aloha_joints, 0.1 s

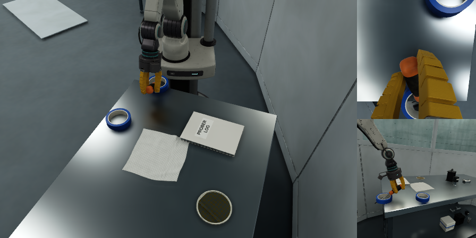R joints 15 13 131 19 -10, 410 -95 818, 28 -8 -96, -10 -99 5, 40. Torso joints 326. Camera 1259 60 1560, -68 -3 -73, -3 100 -1
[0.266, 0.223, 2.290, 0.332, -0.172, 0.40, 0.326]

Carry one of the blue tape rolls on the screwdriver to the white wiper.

[0.266, 0.311, 2.101, 0.600, -0.179, 0.30, 0.326]
